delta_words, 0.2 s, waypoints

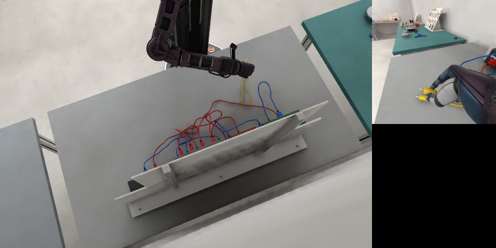R 249 1127 633, 11 78 61, 94 12 -33, 2, tips 14 28 104, 13 48 105, 6 38 53, -8 35 48, -18 34 44. Base. Camera 2058, -2 95 30, 100 2 0

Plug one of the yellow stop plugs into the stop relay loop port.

R left 84 up 18 near 60 tipaway 3 cw 28 tipleft 6 close 2t504526488i505476487m500500500r500501499l500500500 B500500500
